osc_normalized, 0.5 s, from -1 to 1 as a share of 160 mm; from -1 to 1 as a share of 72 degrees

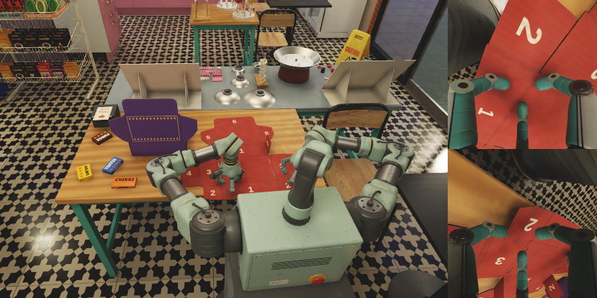R 436 -158 28, 0 31 -95, -1 95 31, 48, tips 0 -34 134, 26 15 132, -27 15 133. L 447 100 3, 0 0 -100, 49 87 0, 46, tips 0 31 133, 27 -15 132, -26 -15 133. Base. Camera -390 232 985, 73 -9 -67, -11 -99 1

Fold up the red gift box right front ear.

[-0.002, 0.255, 0.244, -0.048, 0.001, -0.002, 0.40, 0.000, 0.023, -0.013, 0.000, 0.000, 0.000, 0.000, 0.000, 0.000, 0.000, 0.000, 0.000, 0.000, 0.000, 0.000, 0.26, 0.000, 0.000, 0.000, -0.001, -0.007, -0.001, 0.000, 0.000, 0.000, 0.000, 0.000, 0.000]
